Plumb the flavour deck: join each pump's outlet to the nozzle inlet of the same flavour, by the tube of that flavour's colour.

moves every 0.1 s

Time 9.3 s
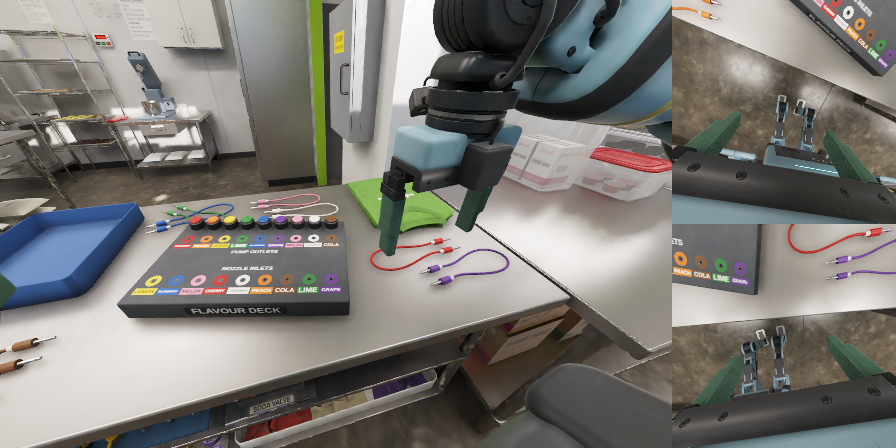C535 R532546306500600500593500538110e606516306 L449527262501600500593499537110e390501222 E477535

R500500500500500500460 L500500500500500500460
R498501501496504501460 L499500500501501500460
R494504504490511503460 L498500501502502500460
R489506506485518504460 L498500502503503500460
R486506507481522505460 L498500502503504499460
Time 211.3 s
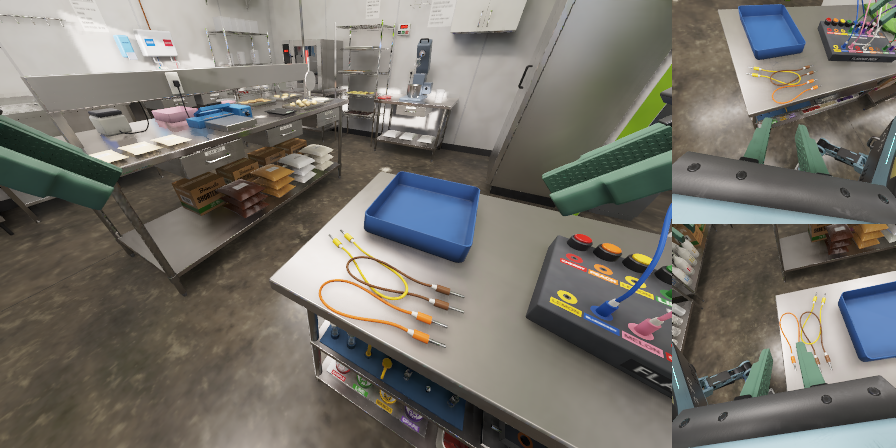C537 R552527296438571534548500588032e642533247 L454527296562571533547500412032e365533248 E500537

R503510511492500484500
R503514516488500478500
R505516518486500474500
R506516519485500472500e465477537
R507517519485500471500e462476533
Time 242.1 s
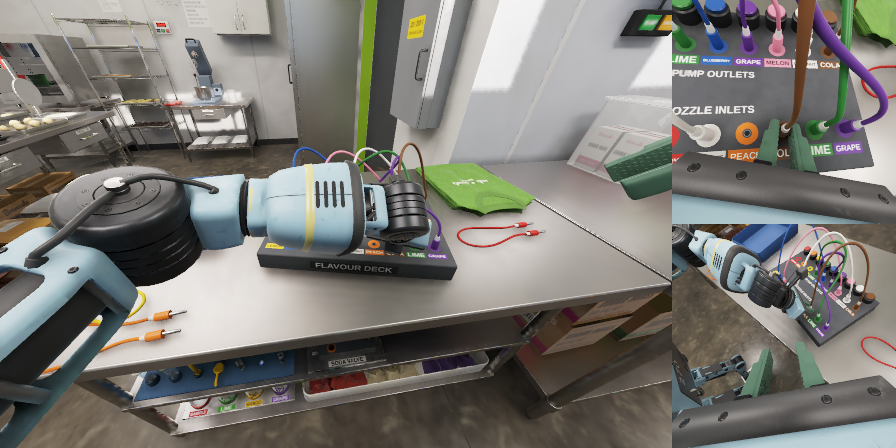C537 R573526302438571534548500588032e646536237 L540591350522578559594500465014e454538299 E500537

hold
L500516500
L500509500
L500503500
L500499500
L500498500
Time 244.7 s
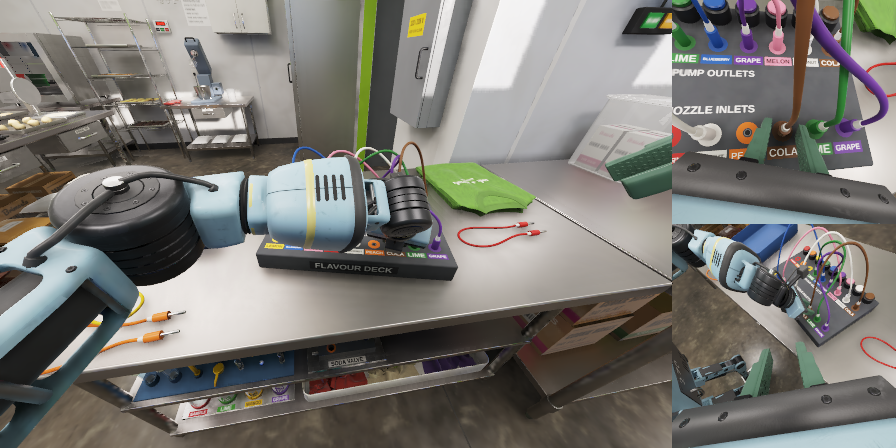C537 R573526302438571533548500588032e646536236 L539590349521580556594500465032e454537297 E500537

L492466482
L491459477e487472496
L490457474499500501500
L488455472
L483458473500502500500
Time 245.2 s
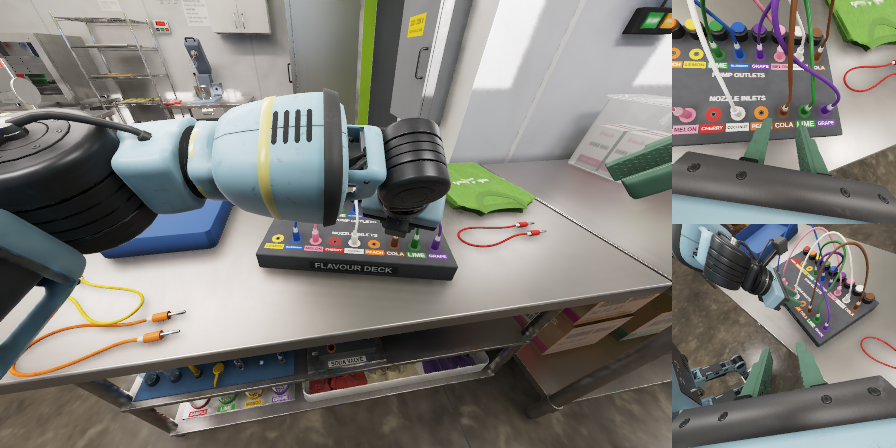C537 R573526302438571533548500588032e646536236 L534568336520580556594501465032e446524295 E500537

L474462474501506499500
L465469476501509499500e454484492
L458475478501511499500e446490490
L455479479501512499500e442498488
L454481480501512498500e442502484
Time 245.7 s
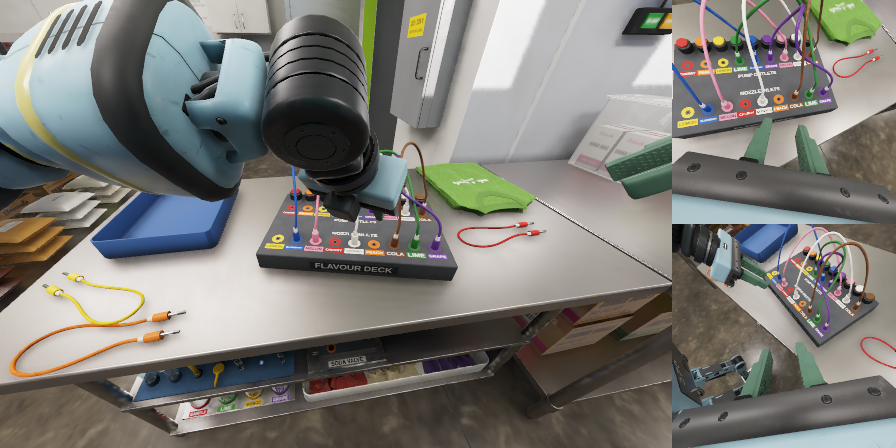C537 R573526302438571533548500588032e646536236 L515552324531578554587500450032e421517291 E500537

L454481480501513498500e442505480
L454481480501513499500e444508477
L454481479501513499500e447509473
L454482479501513499500
L454481480501513499500
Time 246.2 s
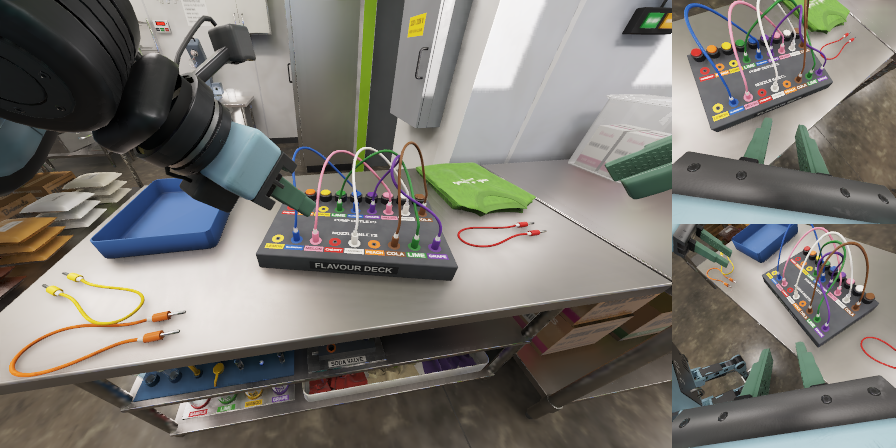C537 R573526302438571533548500588032e646536236 L492542313544576548574499433032e391521277 E500537

L453481480501513498500
L454481480501513498500
L455481479501512499500
L459483481501511499500e471513464
L463485484501510499500
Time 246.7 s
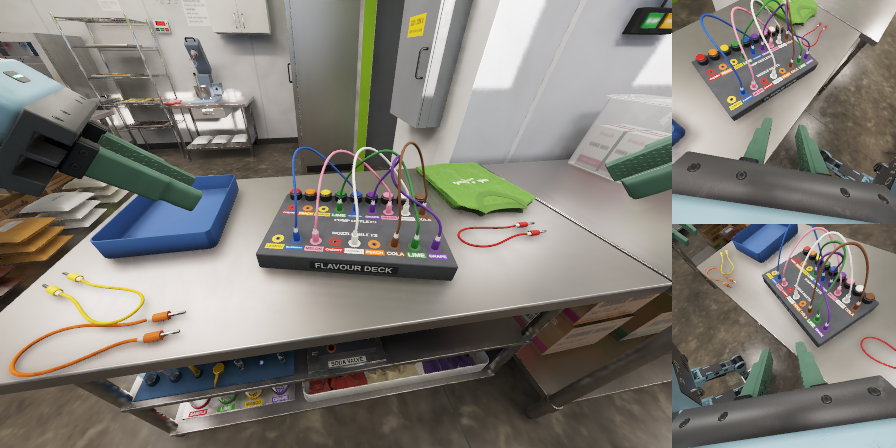C537 R573526302438571533548500588032e646536236 L466531301558572538555500417032e371530258 E500537

L470487487501509499500
L477491490501507499500
L486494494
L494498498500501500500
hold
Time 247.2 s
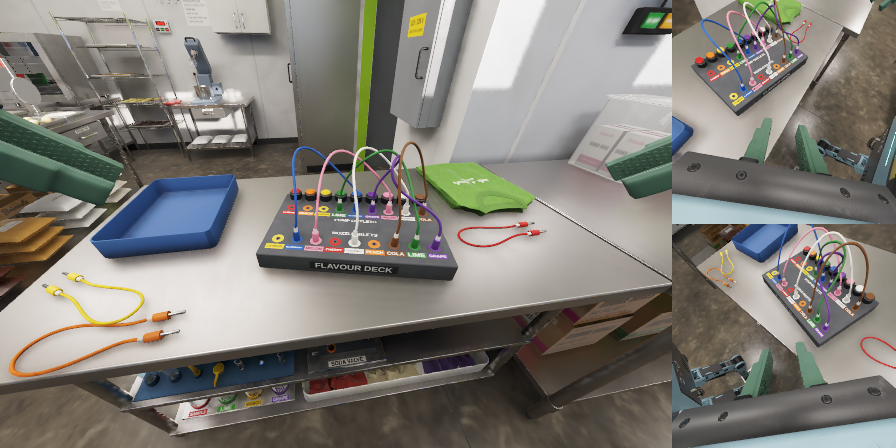C537 R573526302438571533548500588032e646536236 L455526297562571533547501411032e366533250 E500537

hold
hold
hold
L488505506499503509504
L475510512498507519500
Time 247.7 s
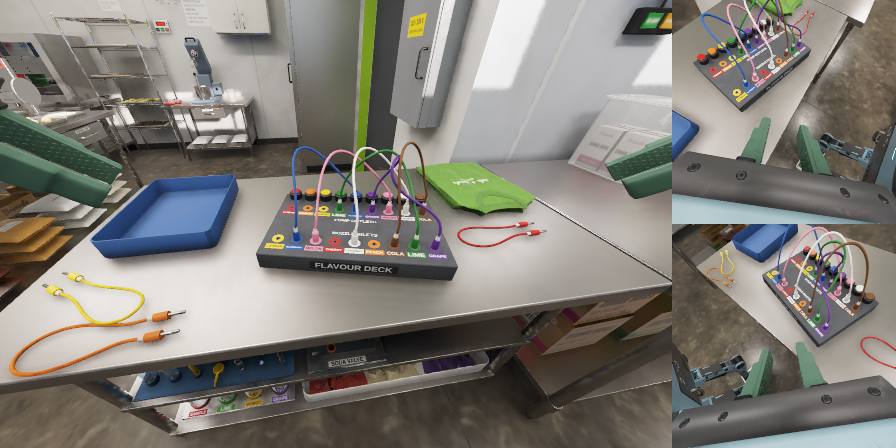C537 R573526302438571533548500588032e646536237 L451527299557577531543504410036e366533251 E500537

L465514517497509526500
L459516520497510531500e512486516
L455516521497511533500e513486516
L452516522497511534500e512488514
L450519522497511534500e508487506
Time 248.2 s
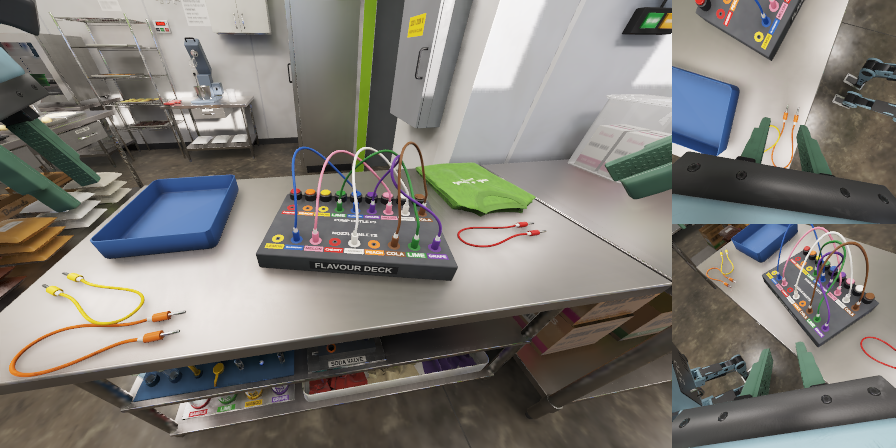C537 R573526302438571533548500588032e646536236 L428536310510598519518517403036e372527259 E500537

L448521521497510531500e503489499
L448524519498508526500e497498494
L449527517499507521500e493506492
L451529516499506518500e491511491
L451529515499505517500
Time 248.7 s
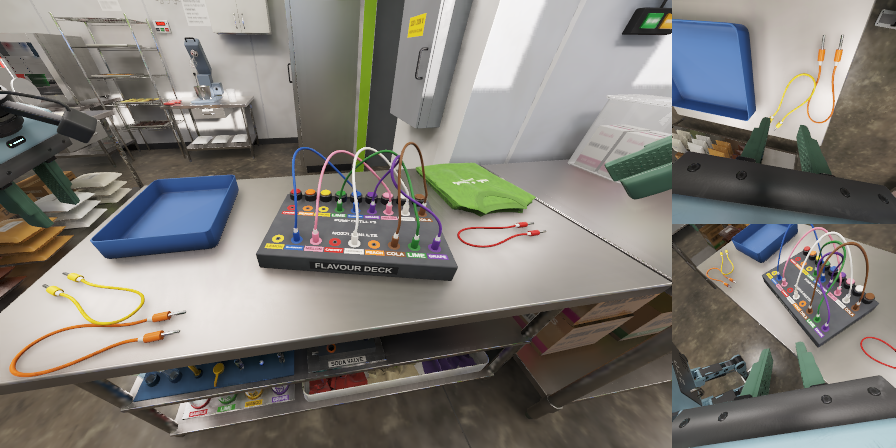C537 R573526302438571533548500588032e646536236 L402550320472594517496517401036e371527257 E500537

L452530515499505516500
L452530515499506516500
L452530515499506516500
L452529515499505516500
L452529515499505516500
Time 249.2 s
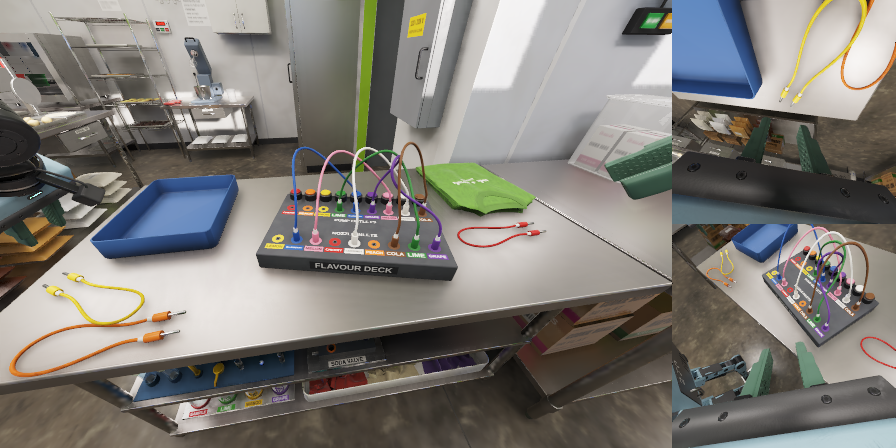C537 R573527302438571533548500588032e646536236 L376566328448583519483511402036e367535253 E500537

L454529515499506516500e495511493
L457532514499506516500e496509494
L463534512499505516500
L474536508499505515500
L485535505500505513500
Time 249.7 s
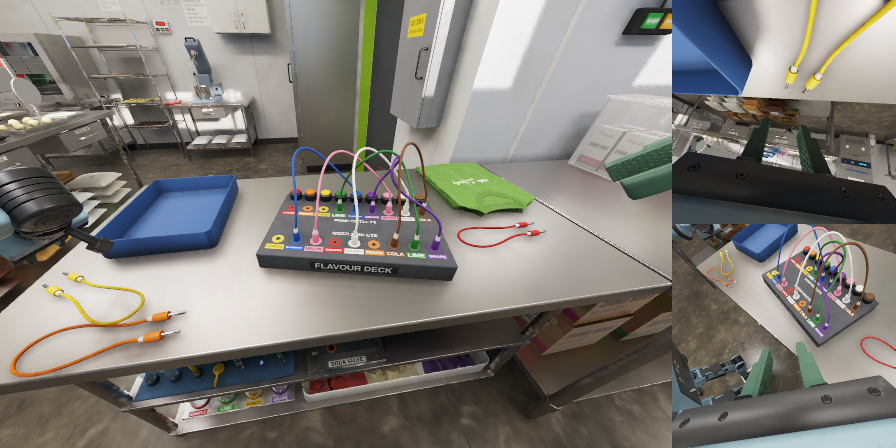C537 R573527302438571533548500588032e646536236 L357584334429566523471502404036e365542251 E500537

L493530503500504510500
L498522501500503506500
L500512500500501503500
L500504500
hold
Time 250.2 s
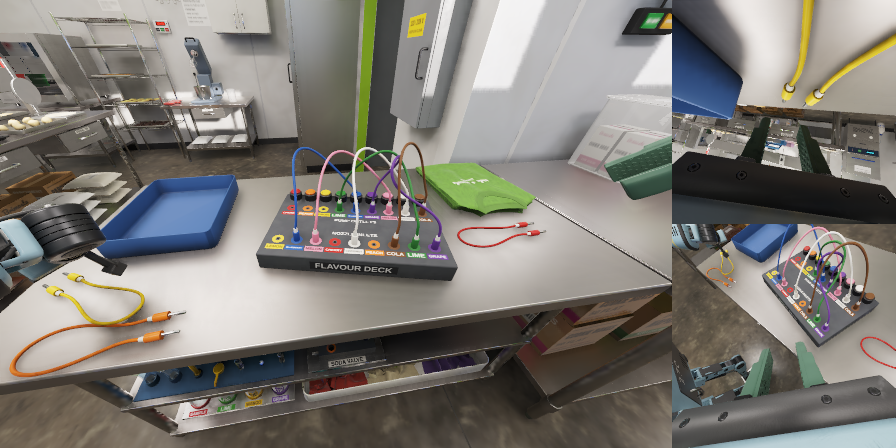C537 R573527302438571533548500588032e646536236 L356592335424560525468500405036e365545252 E500537

hold
L500511501500501499500
L501522502500501498500
L501525502499501498500
L501521502499501498500
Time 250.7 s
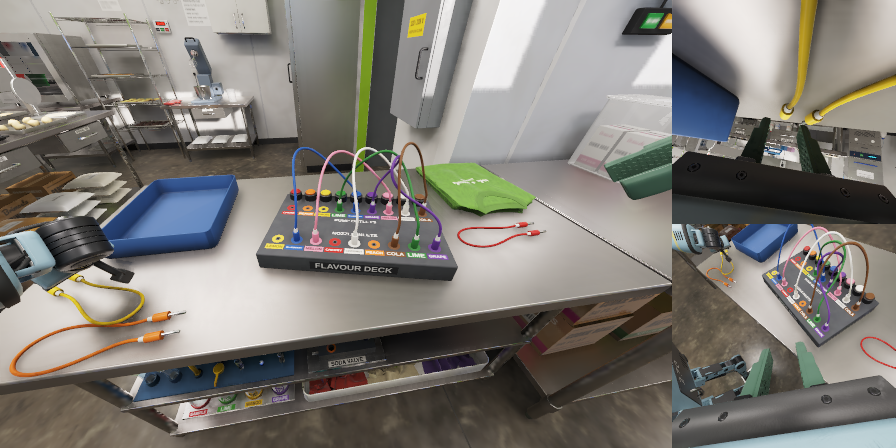C537 R573527302438571533548500588032e646536236 L356600335426562526467500406036e366547253 E500537

L501517501
L500513501
L500507500
hold
hold
L500501500500500500464
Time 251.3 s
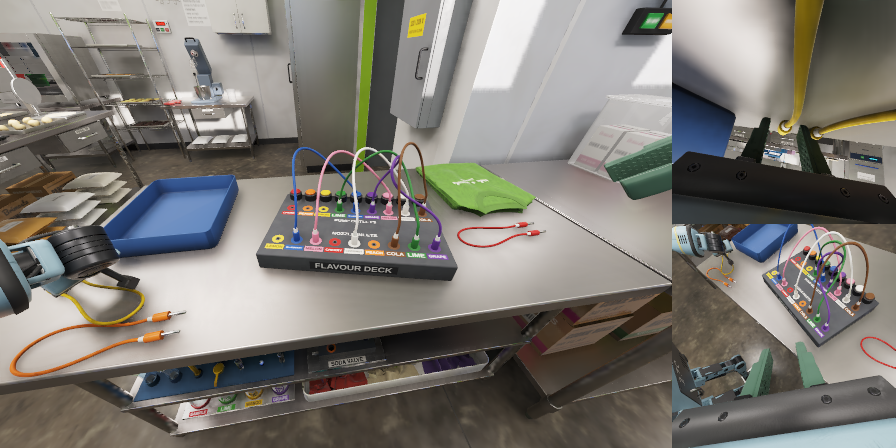C537 R573527302438571533548500588032e646536236 L356605336426563526467500406036e366549254 E500537

hold
hold
hold
hold
hold
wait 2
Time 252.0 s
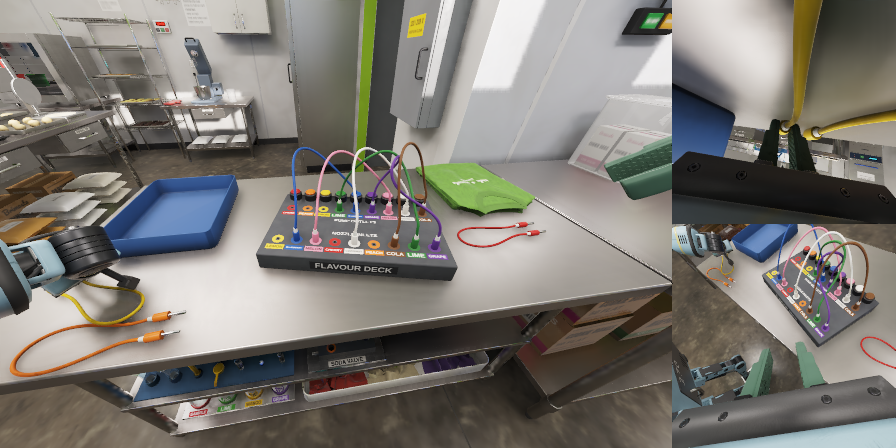C537 R573527302438571533548500588032e646536236 L356605336426562526467500406013e366549254 E500537

R498500500500500500514 L500488500500500499500e499493498
R495500499 L501474500500500498500e498489496
R494500498 L502461499501498496500e497488493
R494500498 L504455498501497494500e497488495
R494500499 L507451498501494488500e500485497
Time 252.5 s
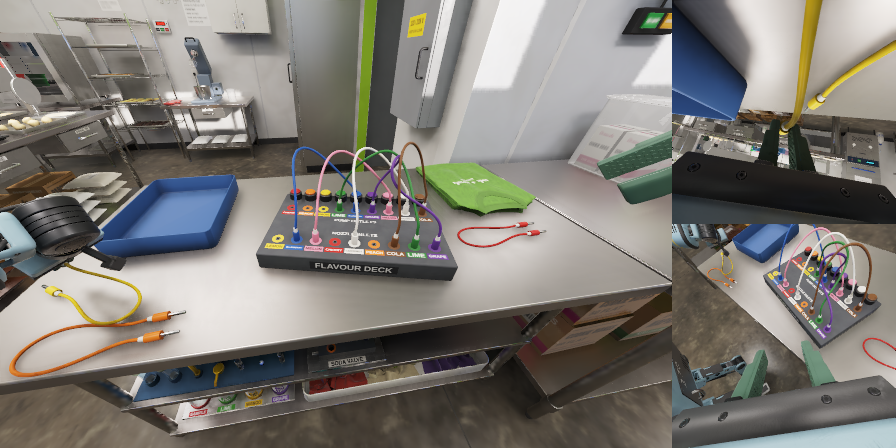C537 R571526301438571533547500588046e646535237 L358590335429566525469503405013e365544252 E500537

R494500499 L511450497501492483500e502484501
R494500498 L513449497501491480500e504482504
R493500497 L514450497501490479500e506482507
R493500498 L515449497502490479500e508480510
R493500498 L516449497502490480500e509481510
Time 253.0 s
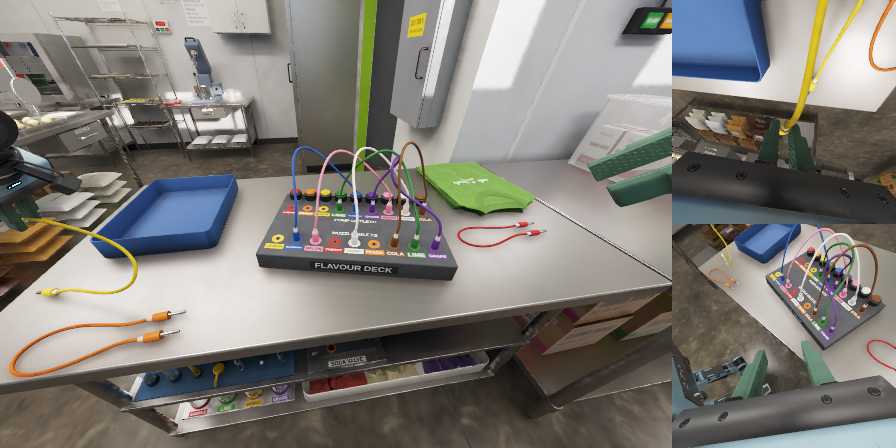C537 R567526300438571533548500588046e645534238 L364562334454587516489513401013e367534253 E500537

R493500498 L516448497501491481500e511479510
R493500498 L517449497501492482500e513477512
R494500498 L517449497501492483500e515475511
R494500498 L517450498501491484500e518469508
R494500498 L519449498501492484500e522459505
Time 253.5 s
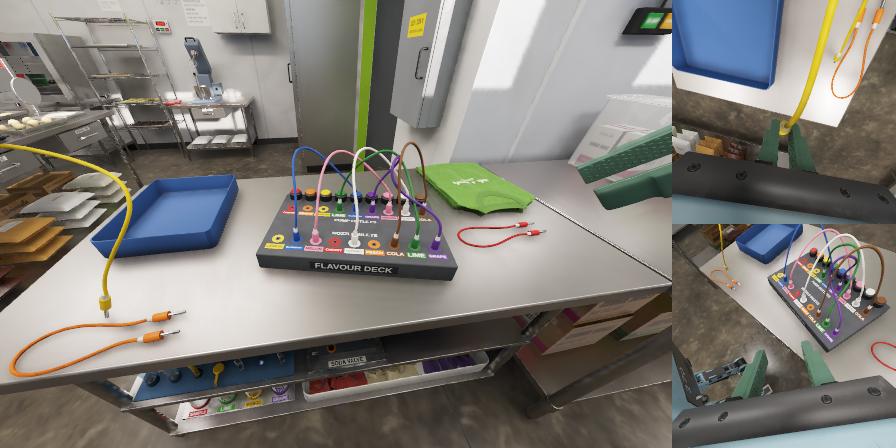C537 R564527299439571533548500588046e645533239 L374534332484598513510515402013e375520259 E500537

R494500498 L523450497501492484500e524459501
R495500498 L533459494502492485500e518467497
R495500499 L543471492502494487500e510478494
R494500499500500501500 L550483491501495490500e504489494
R494500499 L553491491500496491500e501496496
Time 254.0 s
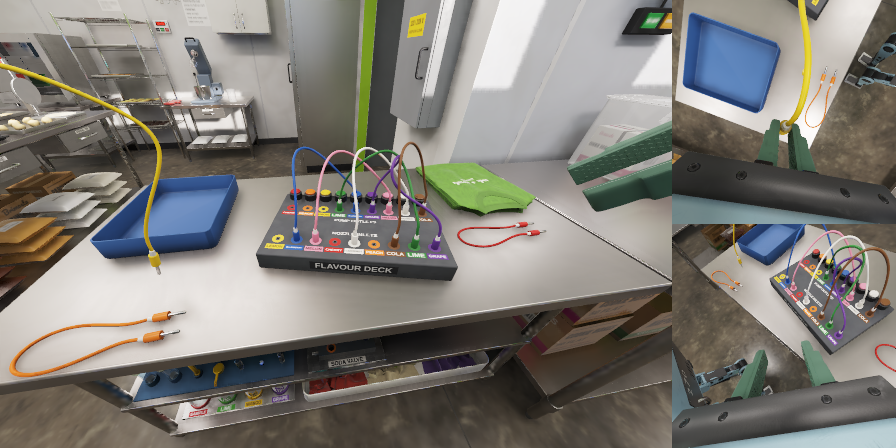C537 R561527298438571533548500588046e644533241 L393514329507599515526513404013e383505258 E500537

R495500499 L555495492500497492500e501498499
R495500498 L556495491501497492500e500501502
R496500498 L555496491501497492500e501503505
R496500499 L555497491501497492500
R496501499 L556497491500497492500e506502510
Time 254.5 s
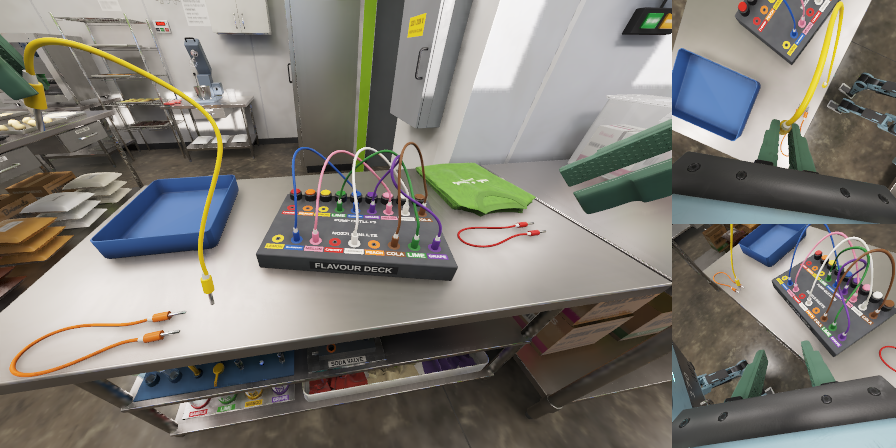C537 R558527298438571533548500588046e644532241 L423512323520597517533510406013e384505259 E500537

R496501499 L555496491500497492500
R496500499 L554496491501497492500e509501512
R496500499 L553496491501497493500e511500512
R497500499 L549496492500497493500e512499512
R497500499 L545496493501497493500e513501514
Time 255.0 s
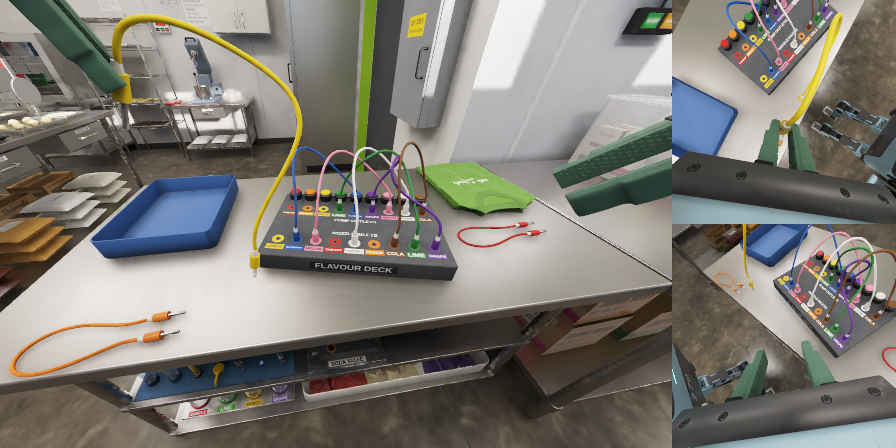C537 R556527297438571533548500588046e644532242 L450510318530594519539506408013e390504265 E500537

R497500499 L541496494501497494500
R497500499 L537497494500498495500
R497500499 L533496494500498495500e512498510
R497500499 L529497495501498496500e511502512
R497500500 L525498496501499496500
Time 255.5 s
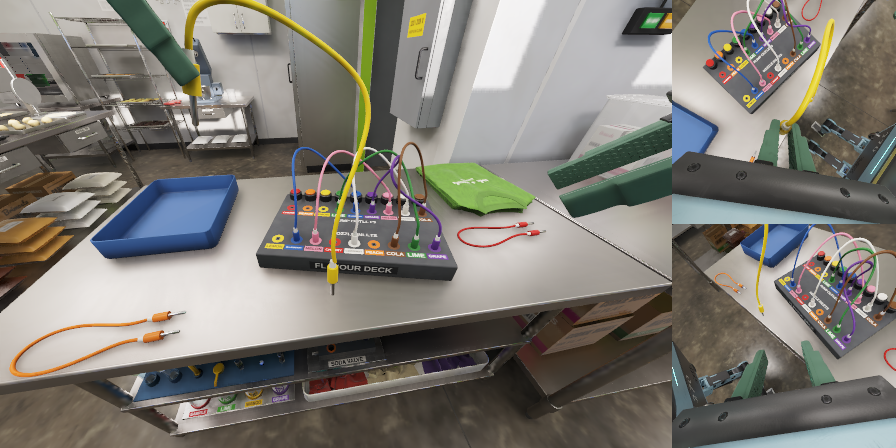C537 R554527296438571534548500588046e643531243 L472508315538590521545502411013e397504271 E500537

R498500500 L521499497500499497500
R498500499 L517499497500499497500
R498500499 L513499498
L507499499
L502499500500500499500
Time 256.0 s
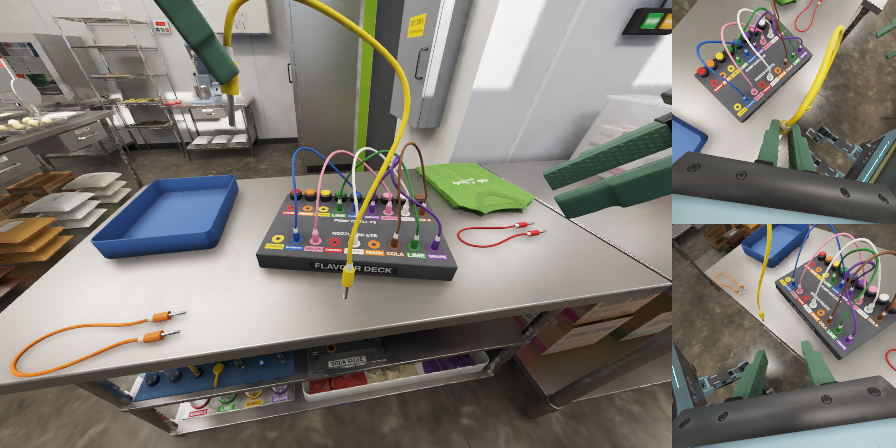C537 R553527296438571533548500588046e643531244 L480507313542588522546501411013e400503274 E500537

hold
hold
hold
hold
hold
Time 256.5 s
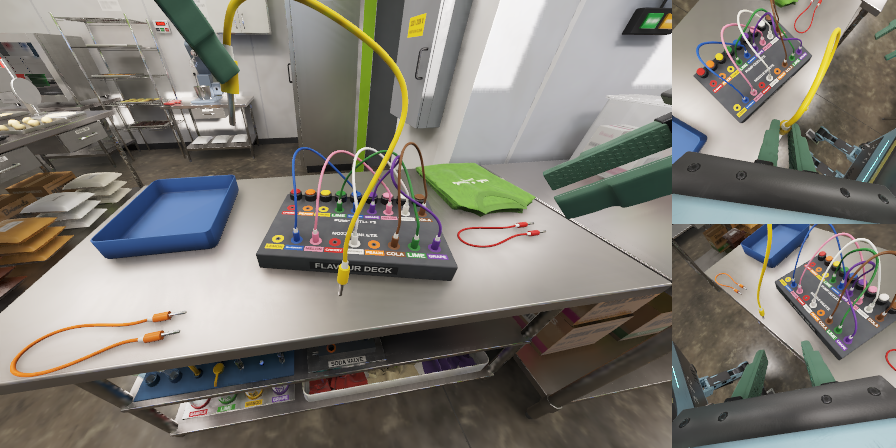C537 R553527296438571533548500588046e643531244 L480507313542588522546500411013e400504273 E500537

hold
hold
hold
hold
hold
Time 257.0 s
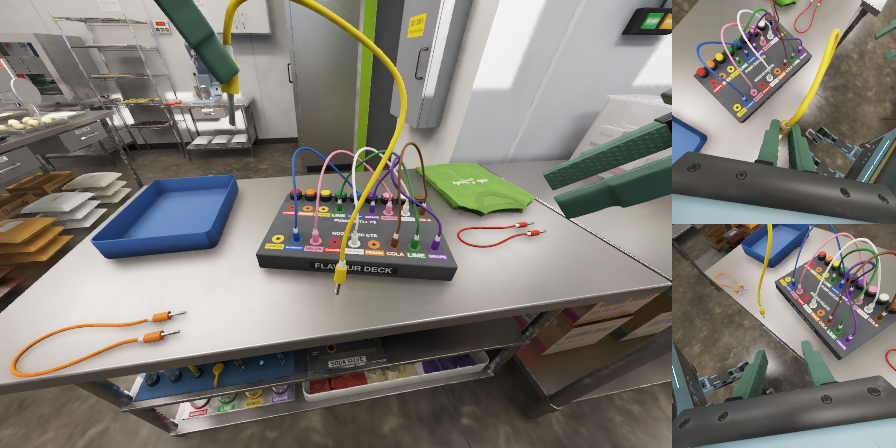C537 R553527296438571533548500588046e643531244 L480507313542588522546500411013e400504273 E500537

hold
hold
hold
hold
hold
hold
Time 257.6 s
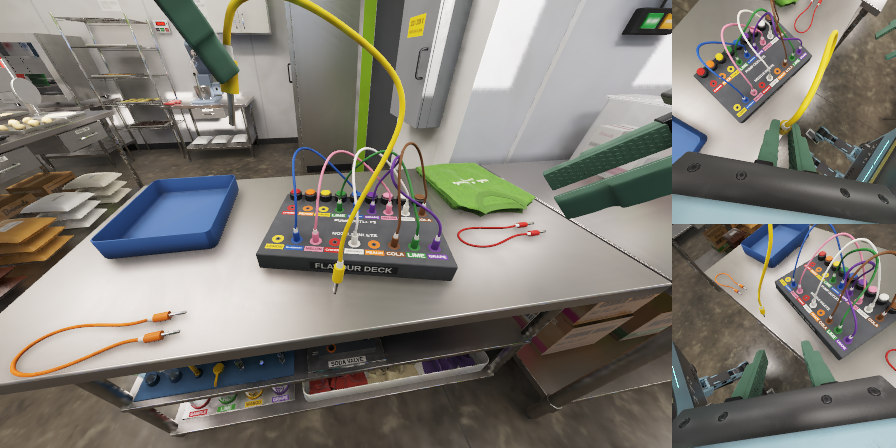C537 R553527296438571533548500588046e643531244 L480507313542588522546500411013e400504273 E500537

hold
hold
hold
hold
hold
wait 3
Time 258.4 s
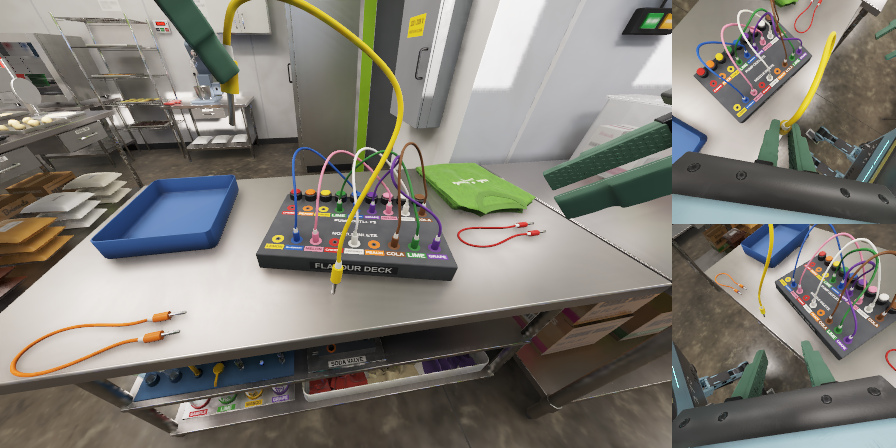C537 R553527296438571533548500588046e643531244 L480507313542588522546500411013e400504273 E500537

hold
hold
hold
hold
hold
hold
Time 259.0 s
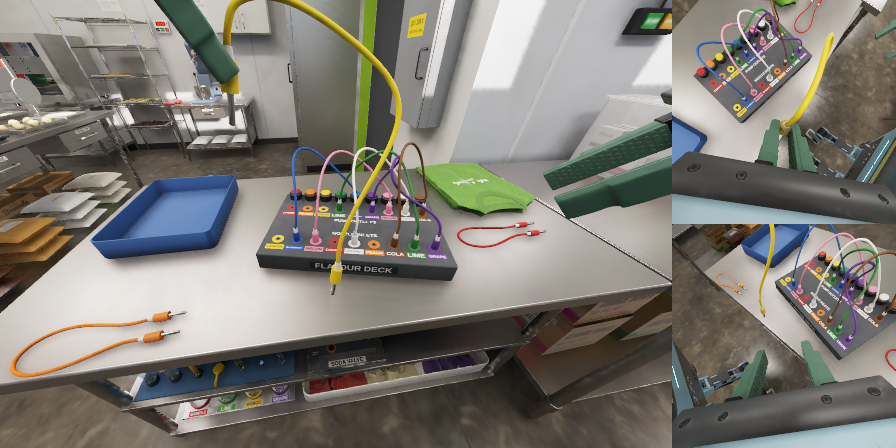C537 R553527296438571533548500588046e643531244 L480507313542588522546500411013e400504273 E500537

hold
R491509500499501500500
R482519499498501500500
R475526500497500500500
R471529500496500500500
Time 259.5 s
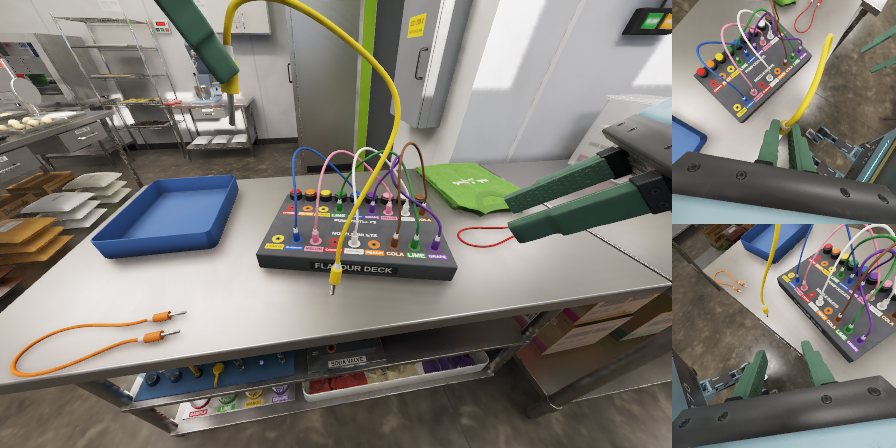C537 R545536296438572531548504587046e642531247 L480507313542588522546500411013e400504273 E500537

R468533500496501500500
R467535499496501500500e489497520
R467535499496501500500
R467534500495501500500
R467532501495500501500
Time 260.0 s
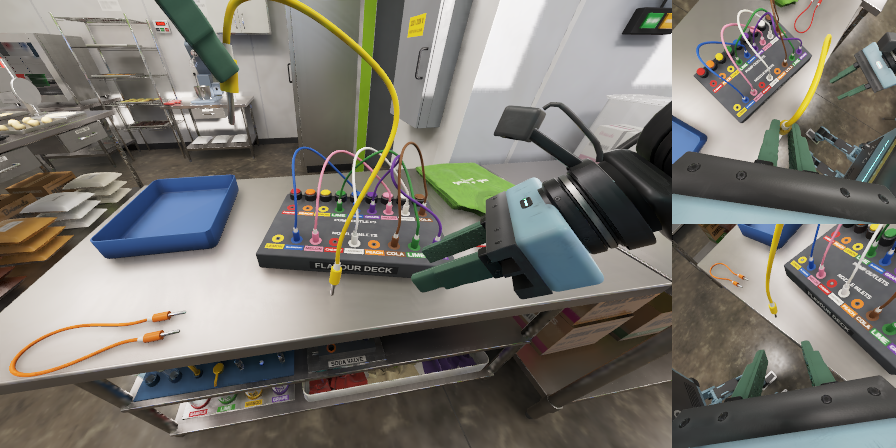C537 R527554297439575526550511586046e635530260 L480507313542588522546500411013e400503273 E500537

R469530503496500501500
R473525505497501500500
R476520506498501500500e480500522
R480515507498500500500e484499517
R485511506
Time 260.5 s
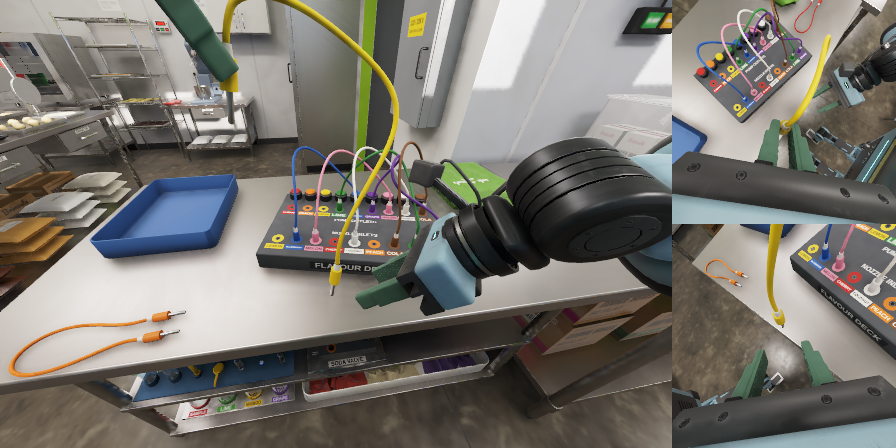C537 R514566299439576522550516585046e624531272 L480507313542588522546500411013e400503273 E500537

R492505504
R498501501
hold
hold
hold
hold
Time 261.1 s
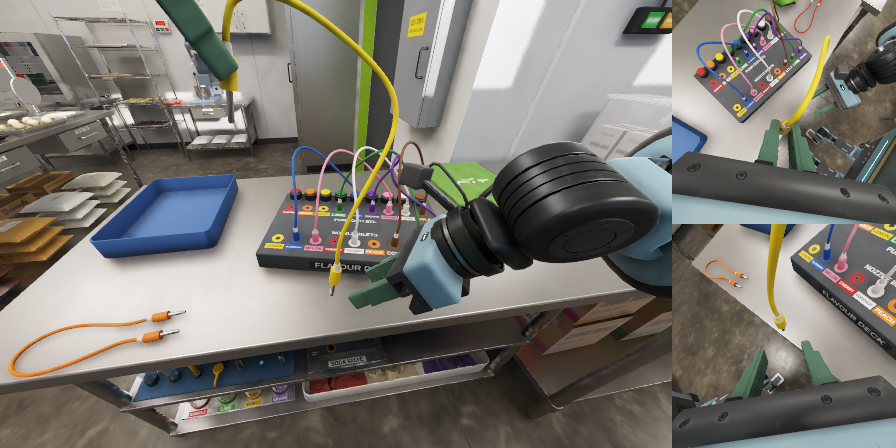C537 R512566300439576522550516585046e622531274 L480507313542588522546500411013e400503273 E500537

R491501506500500501500
R482502511500501503500
R481503512
R484501511500500502500
R487500509
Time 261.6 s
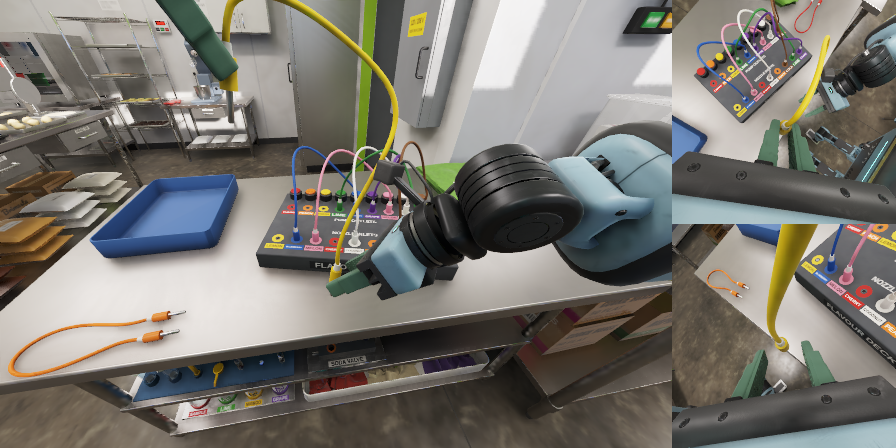C537 R505567305436574522550518585046e617532279 L480507313542588522546500411013e400503273 E500537

R490499506
R494499503
hold
hold
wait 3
R500500500500500500460
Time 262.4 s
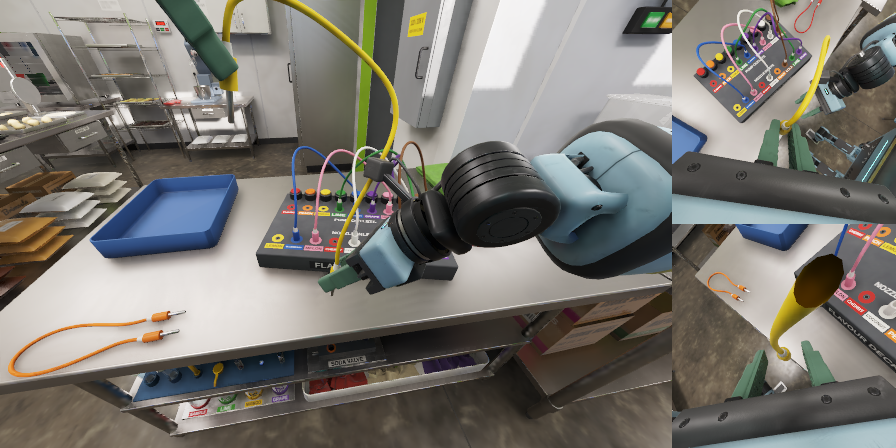C537 R502567306436574522550518585046e614532281 L480507313542588522546500411013e400503273 E500537

R500500500500500500460
R500500500500500500460
R500500500500500500470
hold
hold
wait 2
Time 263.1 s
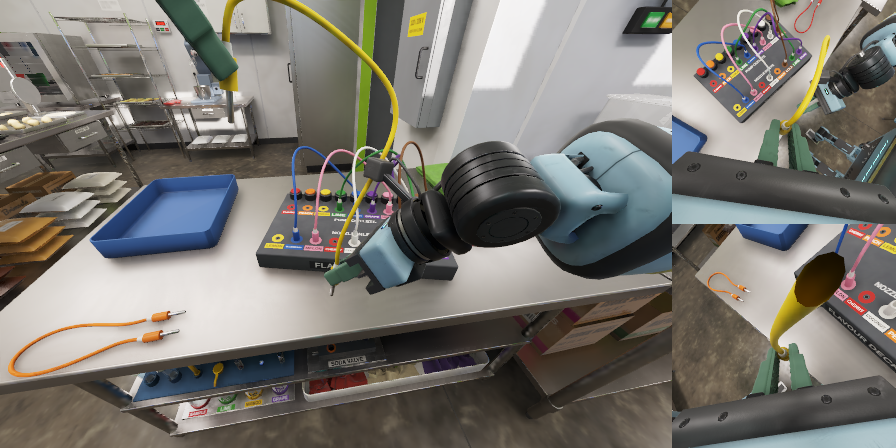C537 R502567306436573522550518585014e614532281 L480507313542588522546500411013e400503273 E500537

R504499504501503499500 L504512508501499499500
R509498508501505498500 L508525516501498498500e497510506
R512498511500507498500 L511535523501498497500e496514508
R513497512500508498500 L512539527502497497500
R514497514501509497500 L513543529502497496500
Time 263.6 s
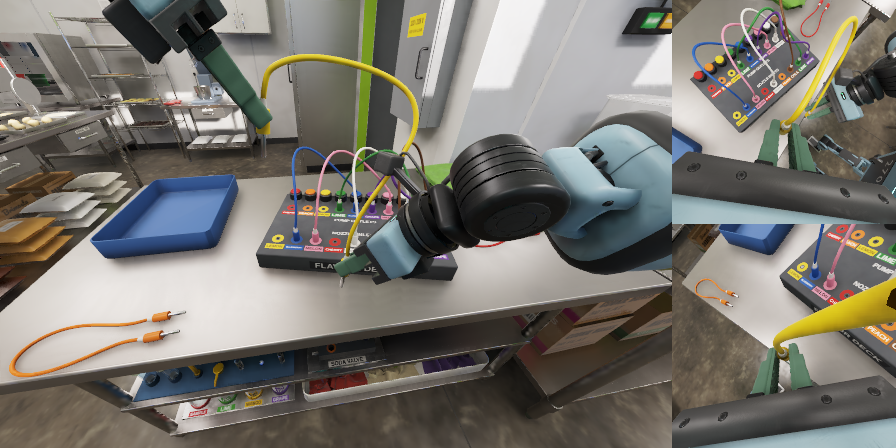C537 R506566310440575528557516580014e616530280 L484518321544586525548500413013e399510277 E500537

R515497515501509497500 L514544529502497496500
R516496516501510497500e503492495 L514544529503497496500
R517496516501510496500e502489495 L513543530503497496500
R515495517501510496500 L511542533502497497500
R513496518501510497500 L508540536502498497500e507521512
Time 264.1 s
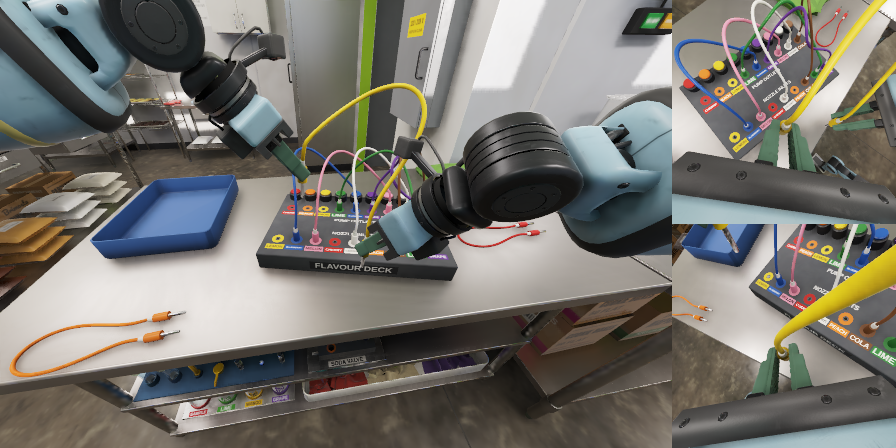C537 R515564319452578540573510568014e617526278 L492545339548582531554500416013e401522285 E500537

R512496517501510497500 L503535541502498497500e510518512
R510496516501509497500 L498529546e514518513
R507495516501508497500 L494525549501499499500e517517513
R506496515501508497500 L493524549
R505496514501508497500 L493522549501499499500
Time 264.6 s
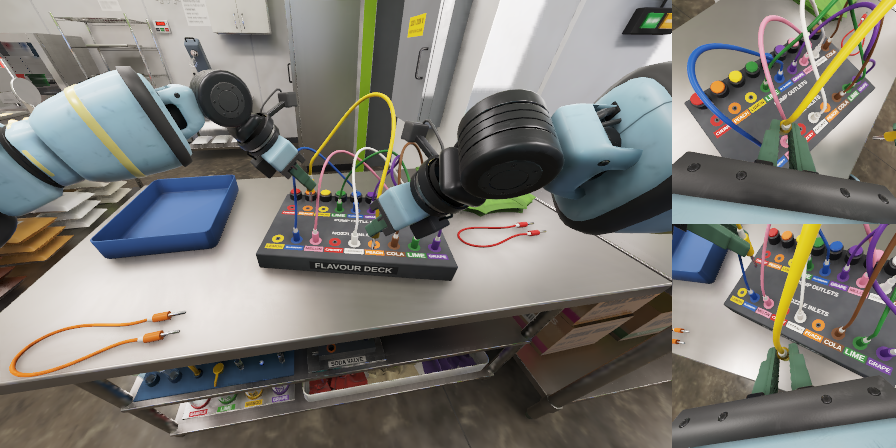C537 R520562328464580548584505555014e614523278 L491561363550580533555500417013e409532292 E500537

R504496513501507498500 L494522547
R503497512501506498500 L498522542
R503497511501505498500 L504522536
R502497510501504499500 L510521527
R502497509501504499500 L513520519500499499500
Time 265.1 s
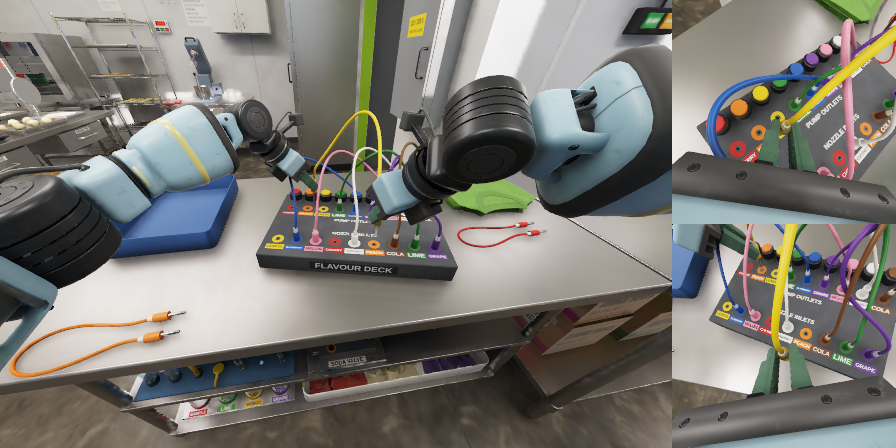C537 R522560335472580553589501545014e611521280 L491574384551579534556500417013e428541298 E500537

R502497508500504499500 L513516513
R501498507500503499500 L511513509
L507507505
hold
hold
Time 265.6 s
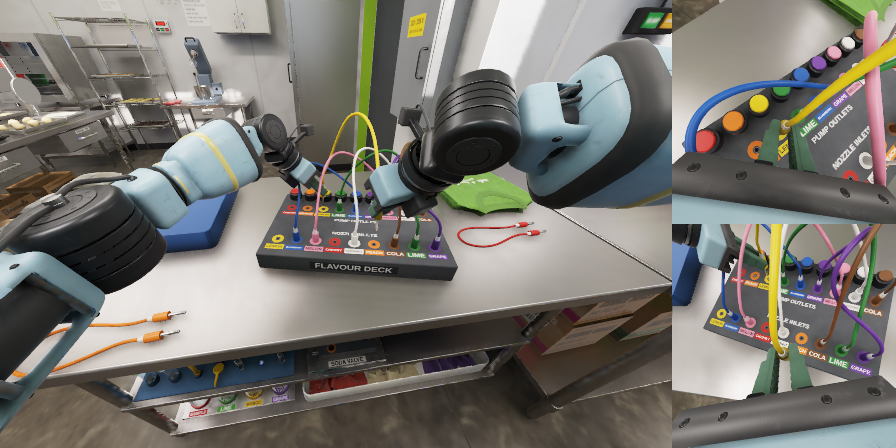C537 R522560337475580554591500542014e609521281 L496579389551579534557499418013e437544299 E500537

R500499500
hold
hold
hold
L501500500
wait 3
L500503501
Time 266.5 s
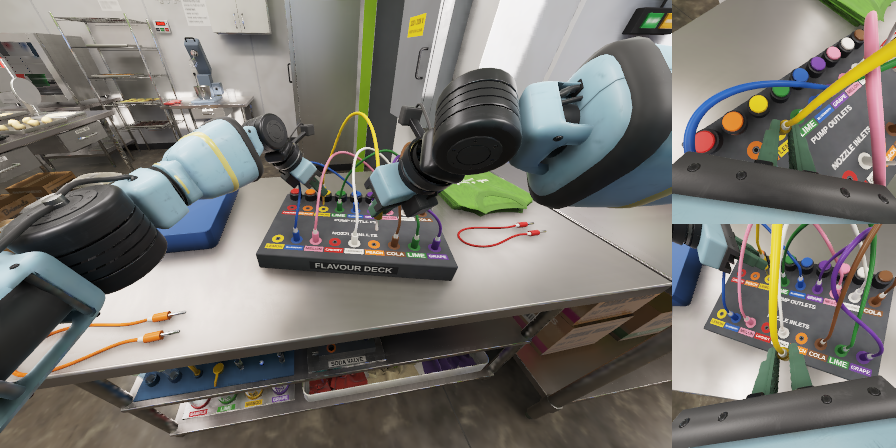C537 R522559337475580554591500542014e609521281 L496579389551579535557499418013e438544299 E500537

L500506502
L500507501
L500506501
L499507500
L500508500
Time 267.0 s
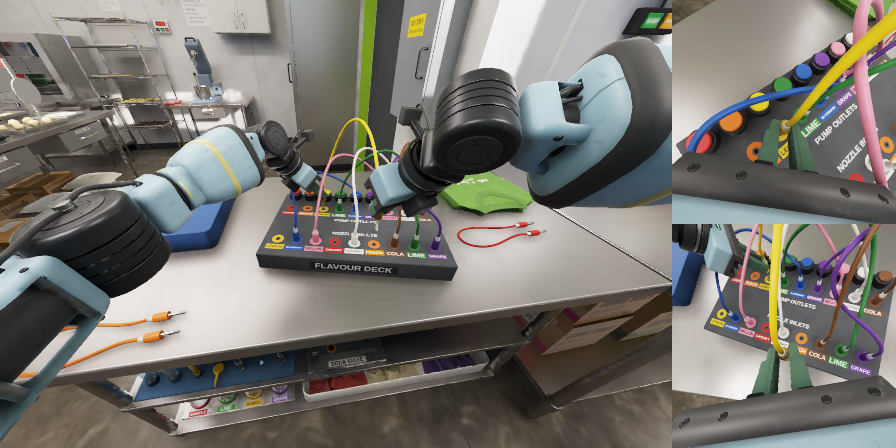C537 R522559337475580554591500542014e609521281 L496583389551579534557499418013e438546299 E500537

L500508500
L500508500
hold
hold
L500500500
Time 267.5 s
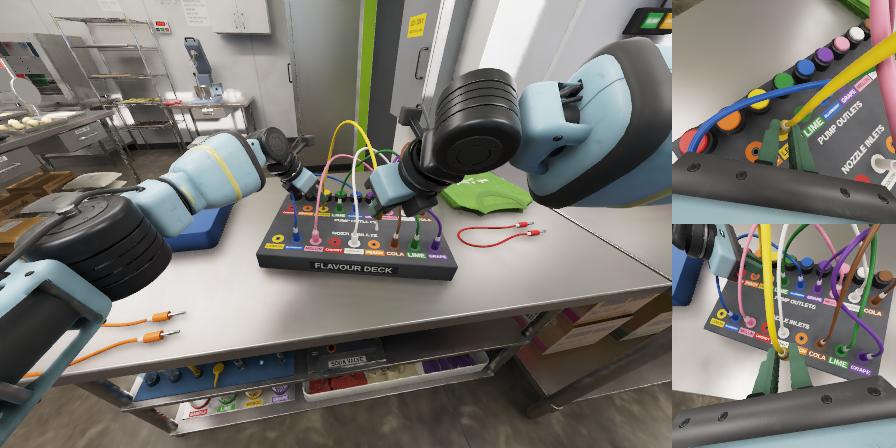C537 R522559337475580554591500542014e609521281 L496586389551579534557499418013e438547299 E500537

hold
hold
L500505500
L500511500
L500516500500500501500e499504500
